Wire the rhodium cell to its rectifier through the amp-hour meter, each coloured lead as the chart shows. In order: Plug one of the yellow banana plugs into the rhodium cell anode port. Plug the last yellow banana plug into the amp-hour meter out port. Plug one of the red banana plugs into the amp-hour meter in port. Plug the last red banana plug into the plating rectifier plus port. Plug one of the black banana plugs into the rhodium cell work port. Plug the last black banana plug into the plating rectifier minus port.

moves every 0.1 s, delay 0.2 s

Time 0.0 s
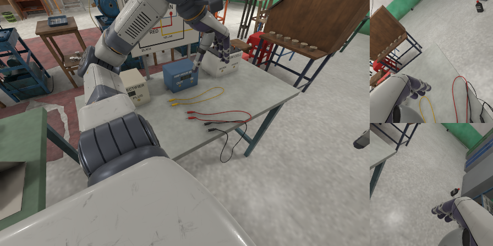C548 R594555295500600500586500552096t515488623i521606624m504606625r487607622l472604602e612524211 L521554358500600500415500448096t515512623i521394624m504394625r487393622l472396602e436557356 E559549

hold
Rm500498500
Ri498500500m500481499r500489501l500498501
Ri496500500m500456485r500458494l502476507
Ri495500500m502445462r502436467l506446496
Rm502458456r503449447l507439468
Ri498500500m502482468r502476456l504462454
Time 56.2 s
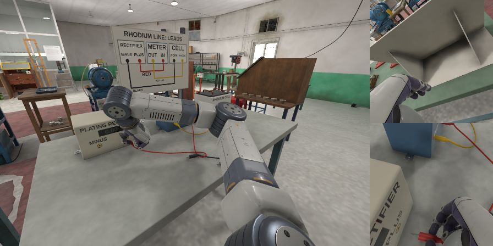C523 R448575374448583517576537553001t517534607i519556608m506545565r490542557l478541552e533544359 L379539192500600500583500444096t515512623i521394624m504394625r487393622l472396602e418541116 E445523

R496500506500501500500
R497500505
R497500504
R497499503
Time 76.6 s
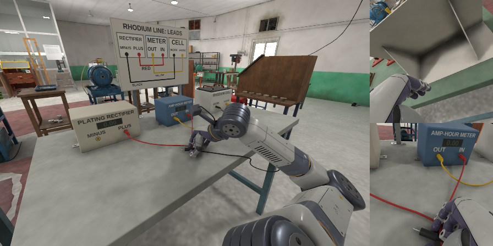C522 R505576364453588497492499600011t517529606i518565608m507544574r490540566l479539559e597581324 L379539192500600500583500444096t515512623i521394624m504394625r487393622l472396602e418542116 E445523

hold
Ri500499500
hold
Rt500501501
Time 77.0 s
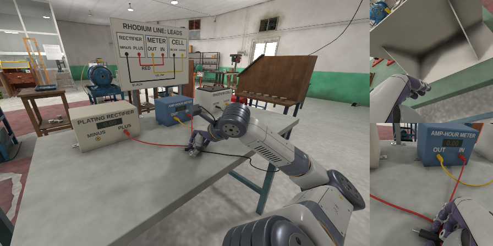C523 R505576364453588497492499600005t518533606i518562608m507544574r490540566l479539559e597581324 L379539192500600500583500444096t515512623i521394624m504394625r487393622l472396602e418542116 E445523

Rt500502501
Rt500502500
Rt500503500
hold
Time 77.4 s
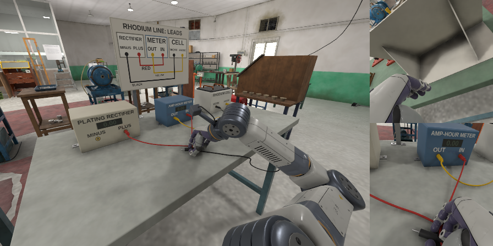C522 R505576364453588497492499600004t518535606i518563608m507544574r490540566l479539559e597581324 L379539192500600500583500444096t515512623i521394624m504394625r487393622l472396602e418542116 E445523

hold
Rt500499500
Rt500499499i501497499m500500499r500500499
Rt500502497i501494497m500500497r500500497l500500498
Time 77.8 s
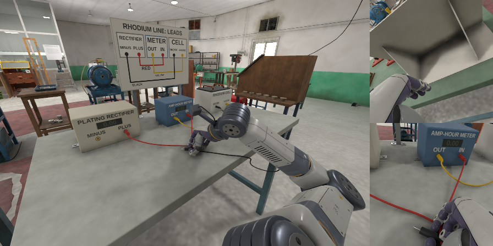C522 R505576364453588497492499600002t518537606i518563608m507544574r490540566l479539559e597581324 L379539192500600500583500444096t515512623i521394624m504394625r487393622l472396602e418542116 E445523

R499501500t500505496i501492496
R498494499t500505497m500500497r500500497l501500497
R496486498499501500500m500500497r500500497
R489475496498506501500t501503499i501496498m500500497l501501498e484483526
